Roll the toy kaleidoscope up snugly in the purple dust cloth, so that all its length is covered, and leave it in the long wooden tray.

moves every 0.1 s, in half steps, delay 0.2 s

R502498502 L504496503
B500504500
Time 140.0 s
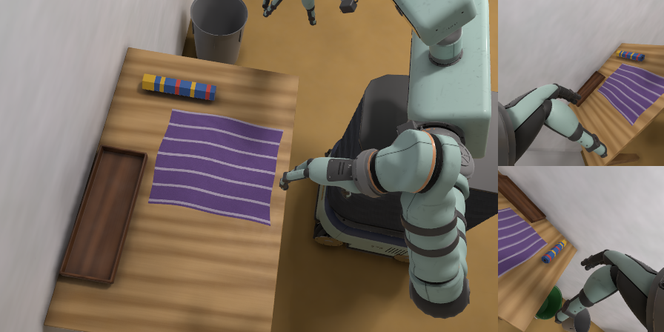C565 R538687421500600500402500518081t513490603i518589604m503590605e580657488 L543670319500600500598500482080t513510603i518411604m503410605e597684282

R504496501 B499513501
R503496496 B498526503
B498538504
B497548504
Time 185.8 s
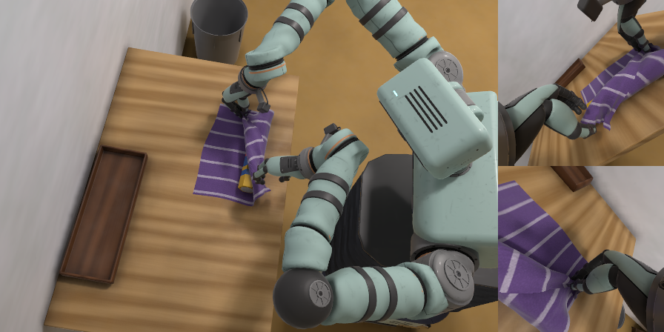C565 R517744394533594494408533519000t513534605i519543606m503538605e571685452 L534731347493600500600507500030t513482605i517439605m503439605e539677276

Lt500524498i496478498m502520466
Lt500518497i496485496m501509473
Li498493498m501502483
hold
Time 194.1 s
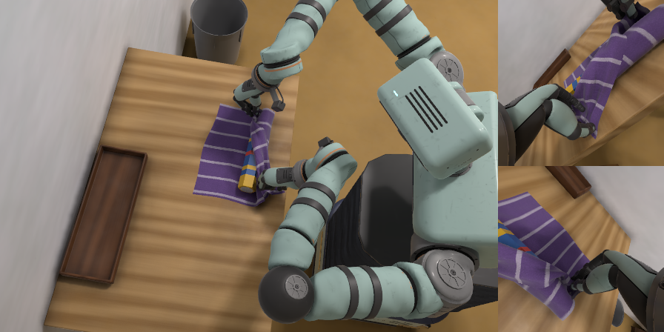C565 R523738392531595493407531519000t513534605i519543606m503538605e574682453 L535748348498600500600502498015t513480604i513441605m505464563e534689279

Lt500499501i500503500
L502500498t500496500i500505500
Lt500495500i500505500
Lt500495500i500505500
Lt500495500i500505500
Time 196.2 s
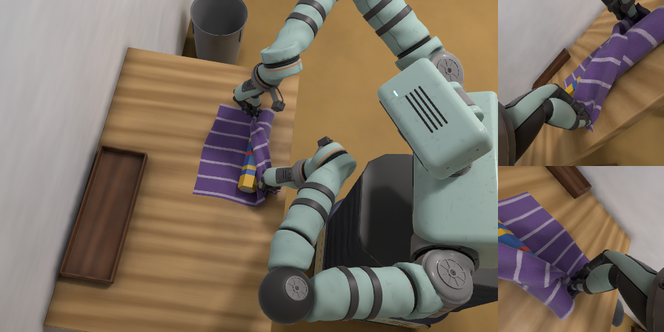C565 R523738392531595493407531519000t513534605i519543606m503538605e574682453 L535748348499600500600501498000t512468605i515459605m505464563e534689279

Lm500500497
Lm500500497
Lt505483493
Lm500500497
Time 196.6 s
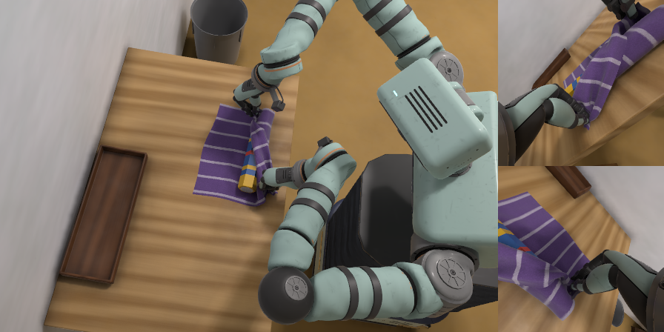C565 R523738392531595493407531519000t513534605i519543606m503538605e574682453 L535748348499600500600501498000t509463604i514458605m505463559e534689279

hold
Lm500500497
hold
L502494498m500500498
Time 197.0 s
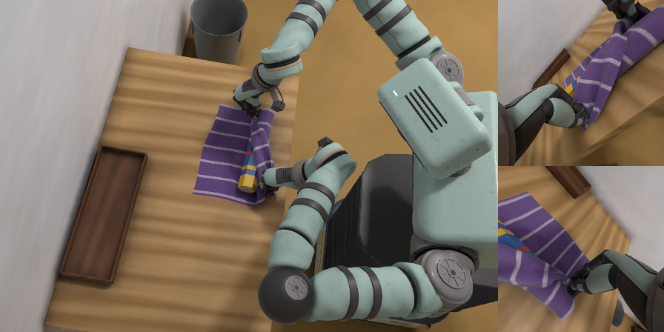C565 R523738392531595493407531519000t513534605i519543606m503538605e574682453 L535748348499600500600501498000t508462604i514460604m505463556e534689279

L498476498499504494500m500499498
L491454496498510487500
L479442494497514483500
L465440492498518479500
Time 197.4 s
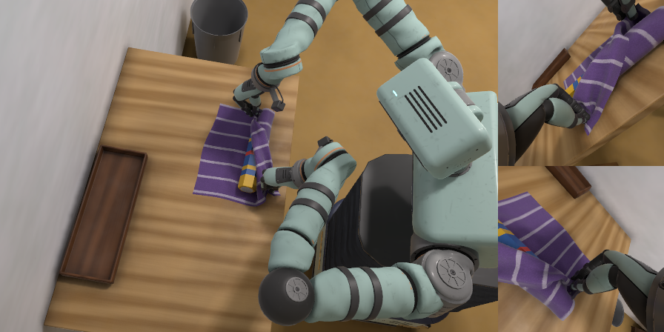C565 R523738392531595493407531519000t513534605i519543606m503538605e574682453 L535746348501600500600499497000t507460603i515462604m505463554e534688278

L449450491498518475500
R500498500 L437466490496516475500
R491500502 L432488494496510477500t507488495i502510495
R480502507500502498500 L433506498495504481500e488540512
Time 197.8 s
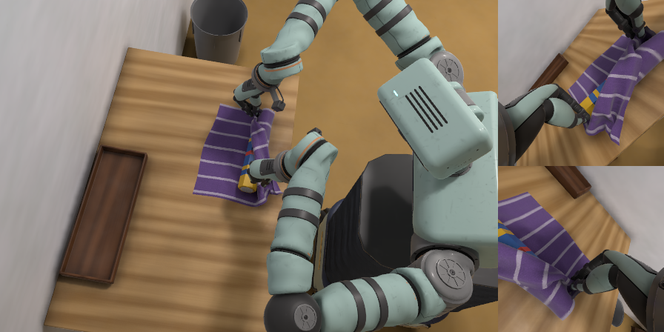C565 R523738392531595493407531519000t513534605i519543606m503538605e574682453 L528734346517599497597483485000t507460603i515462604m505462553e536688269

R476504508501502496500 L445518500496502489500t507494498i501504498m500499498e487542516
R476506508501500496500 L459524501499500494500t505499500i500499501m500500499e492532513
R485510503 L471526501499500496500m500501502e494528511
R496514501 L482526501i501500500m500501504
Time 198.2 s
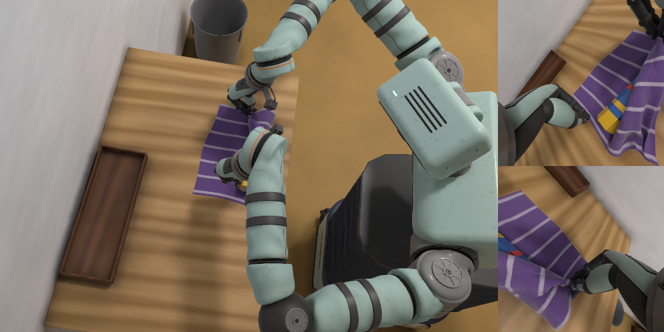C565 R519739393532594493408533520000t513534605i519543606m503538605e572683452 L513735345531595493593468481000t507460603i515462604m505462553e535695270

R502516502 L492528499500500500500m500501504
R504516501498500500500 L498524498t505498499
L502512498
Lt504499499i500501500m500500501
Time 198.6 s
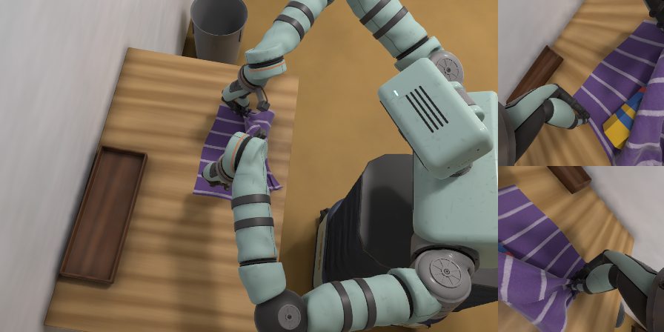C565 R517742394533594493408534520000t513534605i519543606m503538605e571684451 L509741345534594493592465481000t508462603i516460605m505463555e534699271

Li501500500
L502498498t503499500
hold
Lt503501500i500497501m500500502
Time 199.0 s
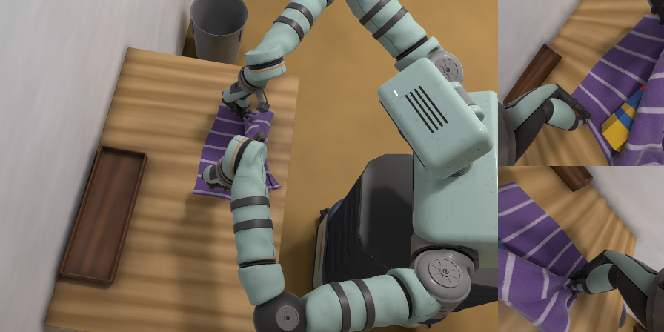C565 R517744394533594493408534520000t513534605i519543606m503538605e571685452 L509743345533594493592466481000t508462603i516459605m505463557e534701271

Lm500500503
hold
Lt503499500i500498501
Lt502498500i500499500
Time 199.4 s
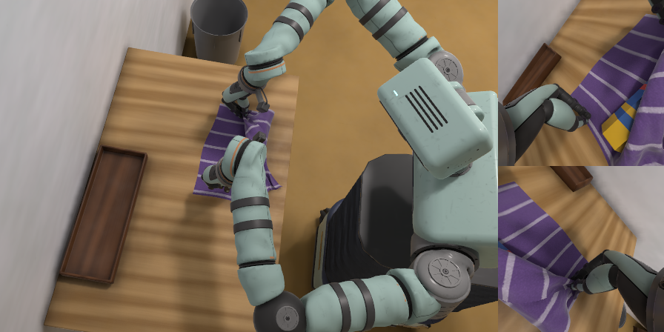C565 R517744394533594493408534520000t513534605i519543606m503538605e571685452 L509743345533594493592466481000t508463603i517460605m505463559e534701271

Lt502497500i501500500m500500499
L504492501
R509490498502500502500 L512474500501500506500t503503500i500496501
R517482495501500504500 L525456498504500513500t502513501i498488502m500500502
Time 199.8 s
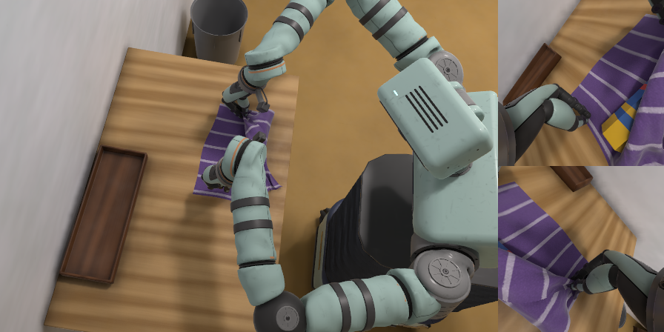C565 R517744394533594493408534520000t513534605i519543606m503538605e571685452 L509743345533594493592466481000t508462603i517459605m505463559e534701271

R521478494501500504500 L540450501505498517500t502519501i497481502m500500503
R522478492 L556454504505496519500i497484501m500500503
R520480491502500502500 L568470506504492521500t501509500i498491499
R520480493501500504500 L574486509504486525500
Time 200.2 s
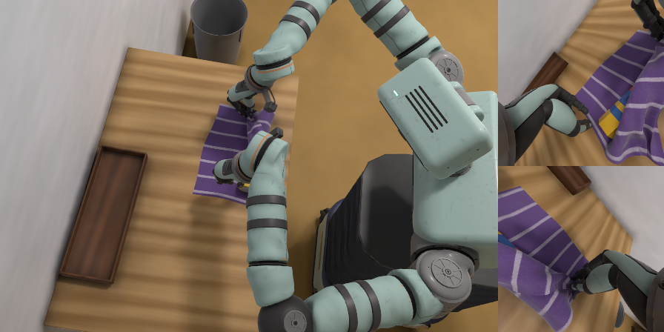C565 R520740393531595494407532520000t513534605i519543606m503538605e572683453 L515735346523597496595476481008t510475604i516446607m505463561e535695269

R520480493 L572494509503484527500i499499499
R520480493500500502500 L567500510502486525500t501500501i499500500
R520480493502500502500 L557510509501492514500e499482538
R517480495501500504500 L550518507t501499501i499501500
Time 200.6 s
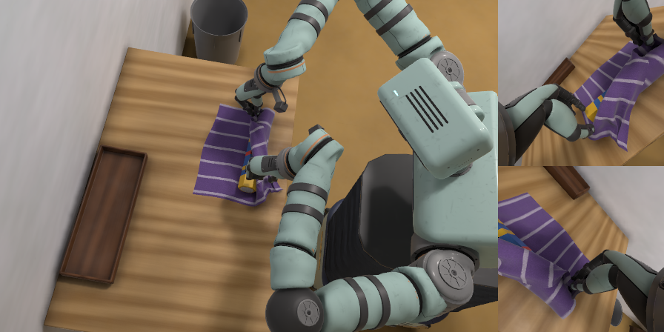C565 R524737392529596494407529520000t513534605i519543606m503538605e574681453 L528732347506600499599494489016t511481604i514440606m505463562e537685271

R509488496 L539524507t501499500
R505494497 L529524507
L516514503
hold
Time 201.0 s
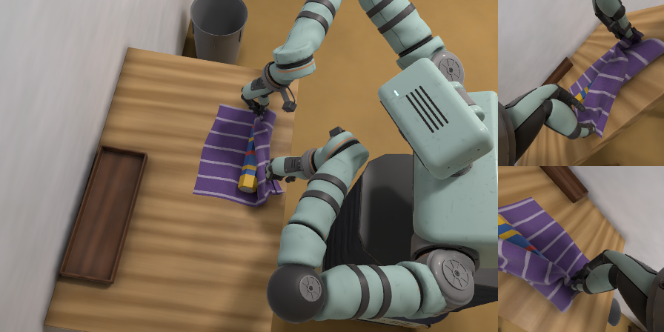C565 R527734391527596494406527520000t513534605i519543606m503538605e575679454 L539737350499600500600501492015t512480605i513441606m505463562e537681279

hold
hold
R514488499502500502500 L503496496
R529478497501500504500 L503494492
R535474496501500506500 L504492489500502500500
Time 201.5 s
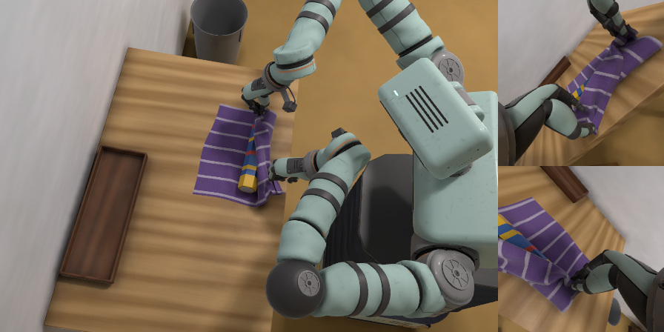C565 R527734391527596494406527520000t513534605i519543606m503538605e575679454 L540739350500600500600500492015t512480604i513441606m505463562e536681280

R538476495502500509500 L504494489
R540482493503500507500 L502494488500502500500
R540486493501500504500 L502494488
R542490493501500504500 L504494491500502500500
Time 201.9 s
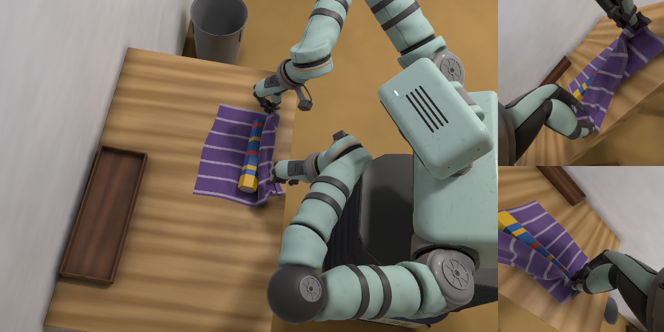C565 R534730390521598496405522520000t513534605i519543606m503538605e579677455 L541738348500600500600500491015t512480604i513441606m505463562e537681278

R542494492 L504492491
R538498491500500502500 L502492490500502500500
R532500492500500502500 L502494490
R519500495
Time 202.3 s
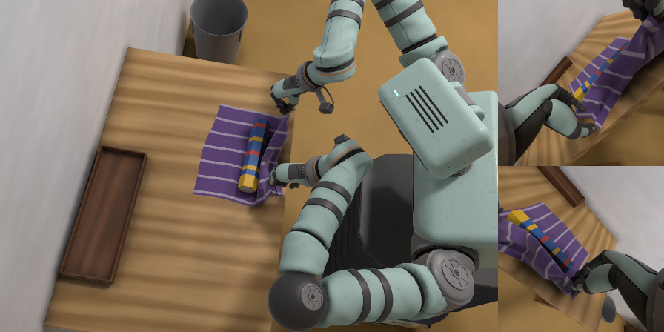C565 R542728389518598496404518521000t513534605i519543606m503538605e582675457 L541738346500600500600500490015t512480604i513441606m505463562e537681275

R508498499
L502498498
hold
L502496498
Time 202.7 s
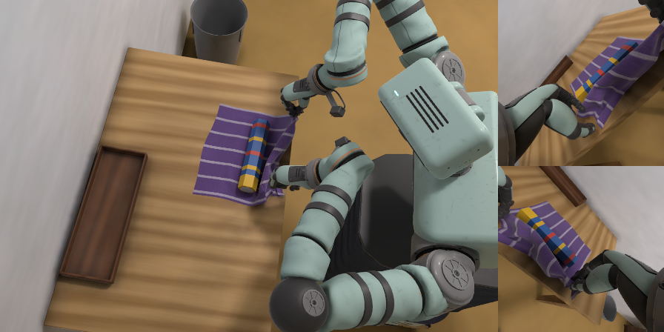C565 R547729388517598496404517521000t513534605i519543606m503538605e583674457 L541737345500600500599500489015t512480604i513441606m505463562e538681274

hold
Lt500503501i500496501m500500504
Lt500513502i500486501m499496519
Lt500523501i502480501m498477537
Lt500526498i502476498m497457537
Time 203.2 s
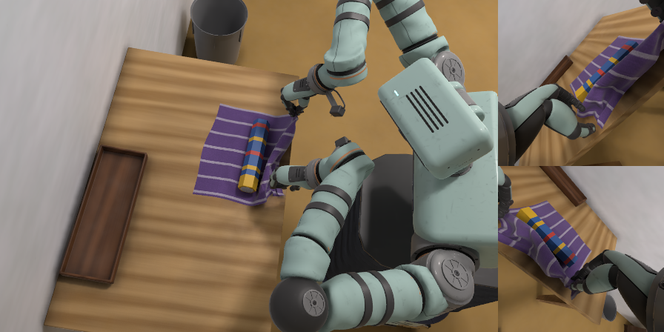C565 R547729388517598496404518521000t513534605i519543606m503538605e583674457 L541737344500600500599500489018t512482605i513438606m505463565e538681274

Lt500519497i505483497m499456523
Lm500471507
Lm501483500
hold
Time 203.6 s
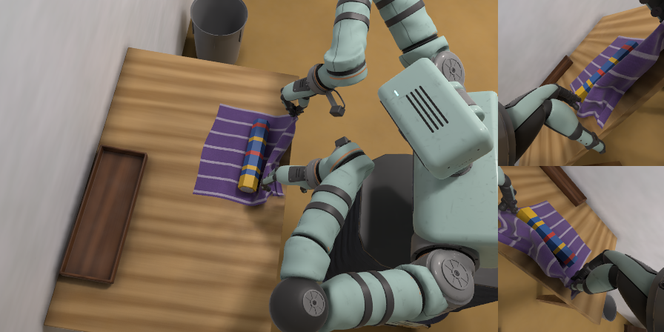C565 R547729388517598496404518521000t513534605i519543606m503538605e583674457 L541737344500600500599500489078t512508604i516413605m503422606e538681274

Re501494496 L502498500
R500498498 L502500500
R500498498e496494497 L502500498e497512495
R502500498e497488495 Le497510493
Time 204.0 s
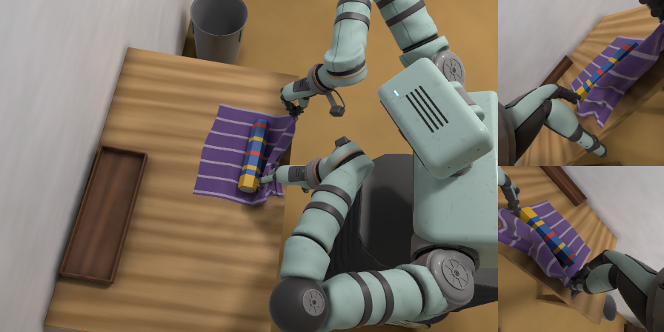C565 R547729388517598496404518521000t513534605i519543606m503538605e583674457 L541737345500600500599500489080t512511603i518411604m504410605e538681274

Re499480494 Le503502494
Re499480494 Le505502495
Re501474494 L502500500e507498495
Re499476492 Le509500494
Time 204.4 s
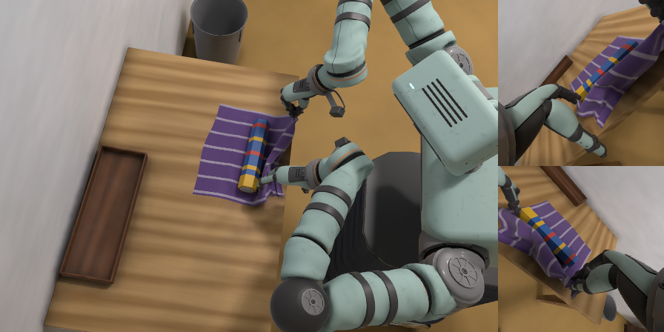C565 R547729388517598496404518521000t513534605i519543606m503538605e583670456 L541737344500600500599500489080t512511603i518411604m504410605e538681273

Re499474492 Le512498492
Re500474490 Le514496492
Re500476490 L502498498e514496492
Re500476490 Le514496492
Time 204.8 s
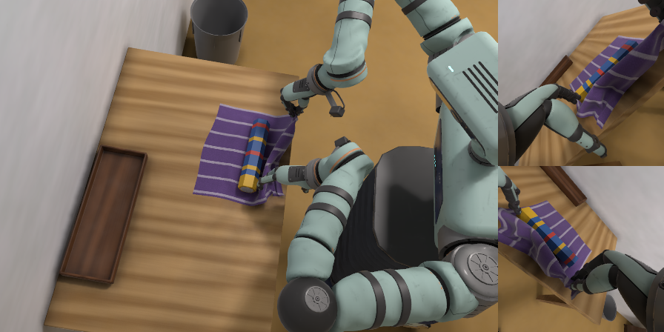C565 R547729388517598496404518521000t513534605i519543606m503538605e584664455 L541737345500600500599500489080t512511603i518411604m504410605e540679273

Re499480492 Le513494494
R500496500e499482492 L502496500e513494494
R502494500e501486494 Le513494494
Re501492496
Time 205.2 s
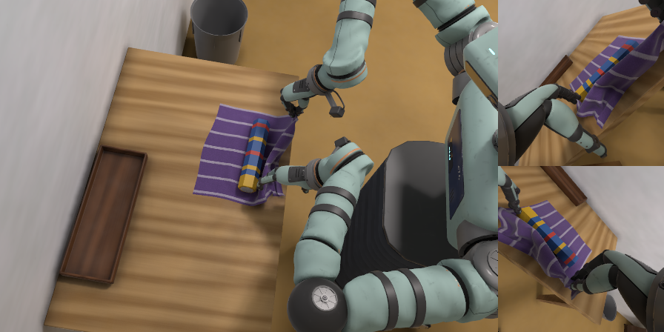C565 R547729388518598496404518521000t513534605i519543606m503538605e584658453 L541737344500600500599500489080t512511603i518411604m504410605e544676272

R502496498e499494496 L502496498e505498497
hold
hold
hold
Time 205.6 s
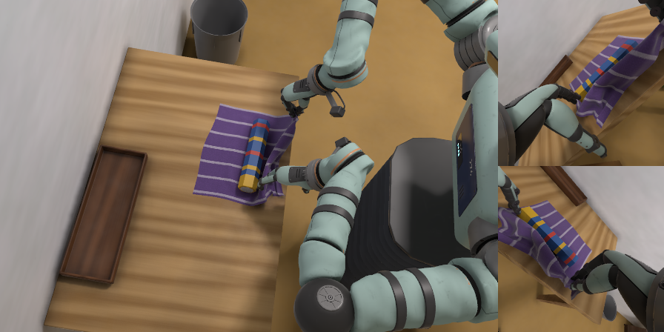C565 R547729388517598496404518521000t513534605i519543606m503538605e585655452 L541737344500600500599500489080t512511603i518411604m504410605e546675272

hold
hold
L502496502502504500500t501499500i500501500m500501500
L501498504502506500500t500494501i500507501m500507500
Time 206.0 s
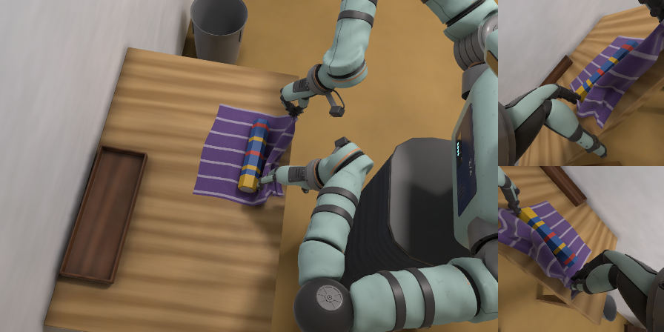C565 R547729388517598496404518521000t513534605i519543606m503538605e585655452 L541737344500600500599500489080t512511603i518411604m504410605e546675272

L502498502500506500500t500488501i500512501m500512500
L502498502500506500500t500485501i500509500m500512500
L501498504500508500500t500487501m500512500
L501498504500508500500t500495500i500506499m500511500
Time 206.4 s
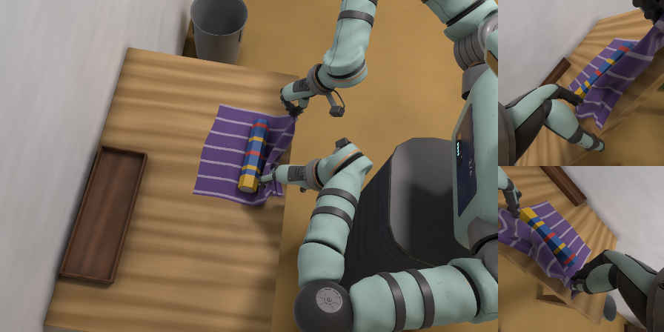C565 R547729388517598496404518521000t513534605i519543606m503538605e585655452 L541737345500600500599500486074t513505604i518419607m504417605e546676271

L502498502500506502500t500495500i500502500m500505500
L500498502500506502500t500496500i500503500m500504500
L501498504500508500500i500504500
L501500504500508500500i500503500
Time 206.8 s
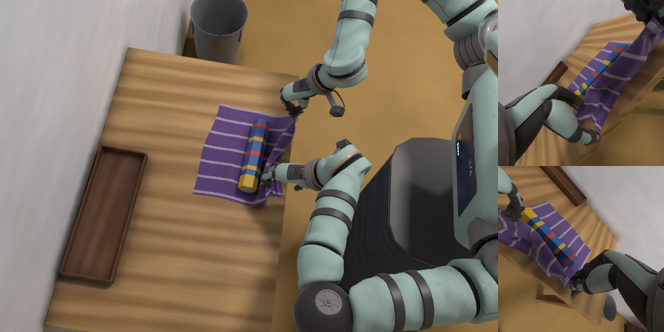C565 R547729388517598496404518521000t513534605i519543606m503538605e585655452 L541738346500600500598500480051t513493605i518427606m504430605e546677271

L502500502502506500500t500501500i500499500
L502500502502506500500t500495500i500501500m500502500
L502510502t500500499m499500500
L502520500t500496500i500503500m500501500
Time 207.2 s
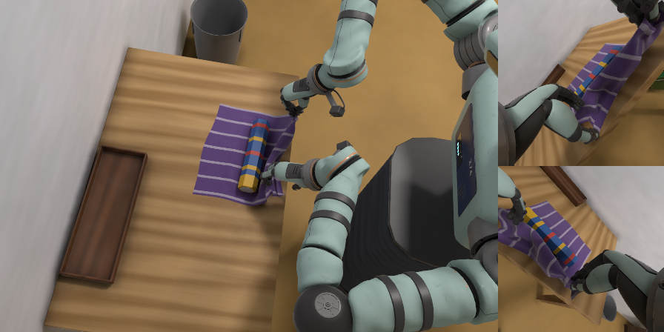C565 R547729388517598496404518521000t513534605i519543606m503538605e585655452 L540738347500600501597500475047t513490605i518429606m504431605e546678270

L502522498t500502500i500501500m500499500
L502522498
L502518500
L502514500
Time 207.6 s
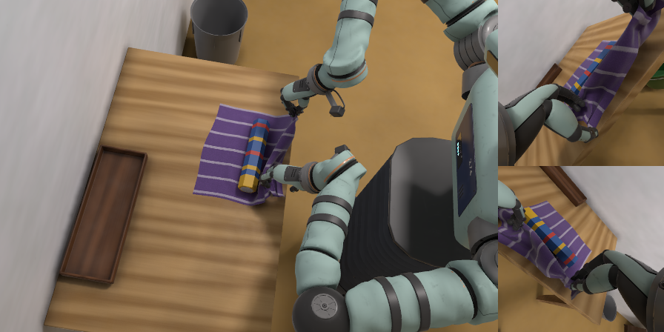C565 R547729388517598496404518521000t513534605i519543606m503538605e585655452 L540743347500600501596500474044t513488605i518431606m503432605e546681270

L502510500
L504508499
L511504494
L520500491
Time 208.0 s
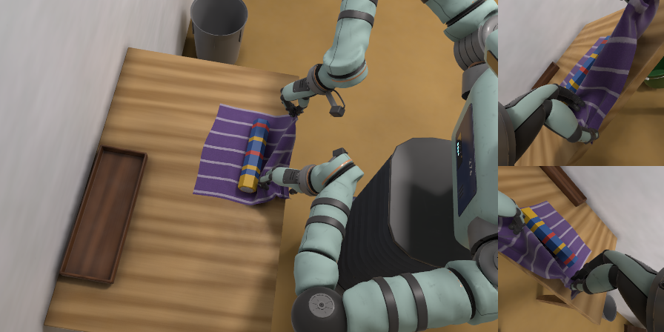C565 R547729388517598496404518521000t513534605i519543606m503538605e585655452 L540747348500600501596501474046t512490605i518431606m503431605e546684270

L524498490
L525498488
L524496490
L524496490
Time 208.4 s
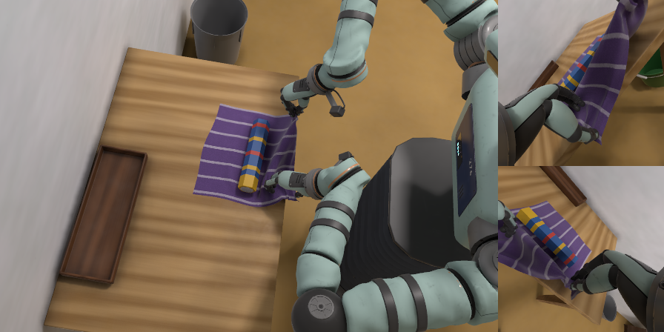C565 R547729388517598496404518521000t513534605i519543606m503538605e585655452 L544748346500600501596501473046t512490605i518431606m503431605e547685270

L522498490
L522498492500500502500
L517502495503500515500
L511506496507500528500
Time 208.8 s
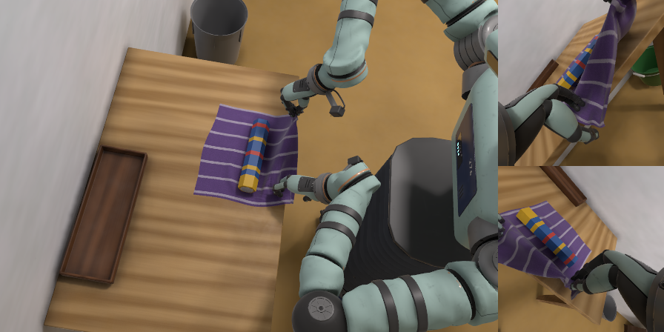C565 R547729388517598496404518521000t513534605i519543606m503538605e585655452 L549748344499600501596501474046t512490605i518431606m503431605e547686269

L507506497510500534500
L504506499510500536500
L506508499510500534500e521568498
L506508499508500532500e527574489
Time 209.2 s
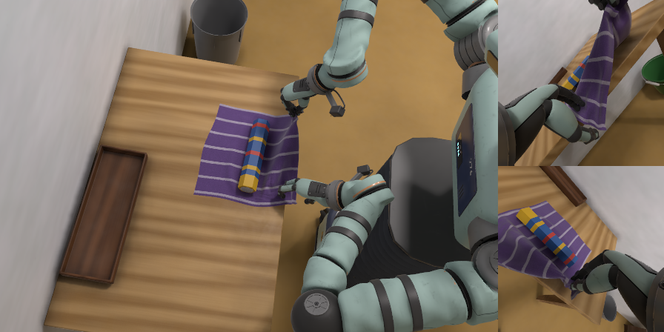C565 R547729388517598496404518521000t513534605i519543606m503538605e585655452 L550749343478597506594523474046t512490605i518431606m503431605e548692270

L504504499507498520500e518544493
L502500498503500507500
hold
hold
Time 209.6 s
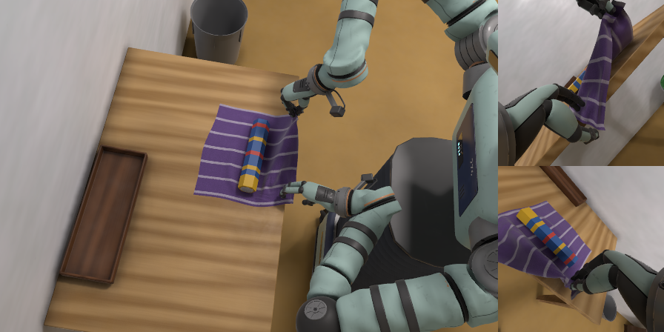C565 R547728388517598496404518521000t513534605i519543606m503538605e585655452 L550751343461591511588541476046t512490605i518431606m503431605e552705269

hold
L500500500500498502500t500503500i500497500m500497500e502508498
L498504502t500509500i500492500m500492500e505514497
L496504501500500502500t500514500i500487500m500486500e505510495
